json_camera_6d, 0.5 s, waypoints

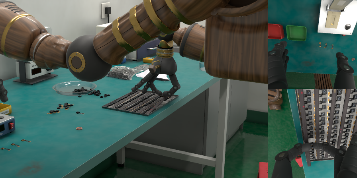R 101 24 1589, -4 95 30, -88 -18 44, 3, tips 0 -12 129, 23 103 129, 0 9 131, -23 85 143. L -385 38 1131, 0 96 27, 48 -24 84, 126, tips 0 76 145, 23 -74 147, 0 -74 147, -23 -74 147. Camera 485, 0 -96 -28
{"right": {"position": [0.101, 0.024, 1.589], "rotation": [-0.470, 0.244, -0.848, -0.882, -0.175, 0.438], "gripper": 0.003, "thumb": [0.000, -0.012, 0.129], "index": [0.023, 0.103, 0.129], "middle": [0.000, 0.009, 0.131], "ring": [-0.023, 0.085, 0.143]}, "left": {"position": [-0.385, 0.038, 1.131], "rotation": [-0.876, -0.133, 0.464, 0.483, -0.240, 0.842], "gripper": 0.126, "thumb": [0.000, 0.076, 0.145], "index": [0.023, -0.074, 0.147], "middle": [0.000, -0.074, 0.147], "ring": [-0.023, -0.074, 0.147]}}

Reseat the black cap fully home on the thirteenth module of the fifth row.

{"right": {"position": [0.100, 0.033, 1.590], "rotation": [-0.470, 0.244, -0.849, -0.882, -0.175, 0.438], "gripper": 0.000, "thumb": [0.000, -0.009, 0.127], "index": [0.023, 0.105, 0.127], "middle": [0.000, 0.005, 0.129], "ring": [-0.023, 0.088, 0.141]}, "left": {"position": [-0.385, 0.038, 1.131], "rotation": [-0.876, -0.133, 0.464, 0.483, -0.240, 0.842], "gripper": 0.126, "thumb": [0.000, 0.076, 0.145], "index": [0.023, -0.074, 0.147], "middle": [0.000, -0.074, 0.147], "ring": [-0.023, -0.074, 0.147]}}
